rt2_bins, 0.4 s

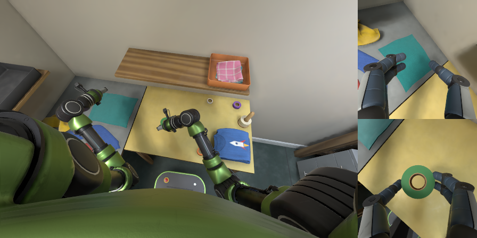R 429 130 143, 40 35 -84, 65 -76 -1, 57, tips 0 -37 145, 12 38 147, -12 38 146. L 488 504 269, 59 39 -71, 70 -69 20, 47, tips 0 33 145, 12 -31 146, -12 -32 147. Base. Camera 95 10 869, 45 6 -89, 13 -99 0

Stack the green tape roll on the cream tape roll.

0 137 67 138 129 128 101 169 128 128 128 128 128 128 128 128 128 128 128 128 128 128 128 160 128 128 128 128 128 128 128 128 128 128 128 128
